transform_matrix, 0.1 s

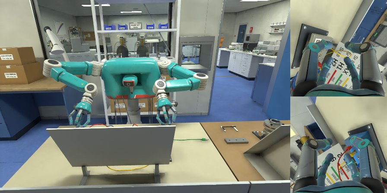R 534 -269 153, 72 -24 -65, 1 94 -33, 40, tips 0 -26 123, 27 0 123, 0 27 123, -27 0 123. L 553 214 162, 73 15 -66, 11 94 33, 40, tips 0 27 123, 27 0 123, 0 -27 123, -27 0 123. Base. Camera 1263 80 582, -93 2 -36, 3 100 -2
right matrix: -0.693 0.015 0.721 0.534 -0.231 0.942 -0.242 -0.269 -0.683 -0.335 -0.650 0.153; gripper: 0.040; thumb: 0.000 -0.026 0.123; index: 0.027 0.000 0.123; middle: 0.000 0.027 0.123; ring: -0.027 0.000 0.123
left matrix: -0.671 0.109 0.734 0.553 0.317 0.936 0.151 0.214 -0.671 0.334 -0.662 0.162; gripper: 0.040; thumb: 0.000 0.027 0.123; index: 0.027 0.000 0.123; middle: 0.000 -0.027 0.123; ring: -0.027 0.000 0.123
base: 0.000 0.000 0.000

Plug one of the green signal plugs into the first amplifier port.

right matrix: -0.719 0.010 0.695 0.525 -0.328 0.877 -0.351 -0.275 -0.613 -0.481 -0.627 0.152
left matrix: -0.688 0.108 0.718 0.548 0.410 0.874 0.260 0.240 -0.599 0.473 -0.646 0.160; thumb: 0.000 0.026 0.123; index: 0.027 0.000 0.124
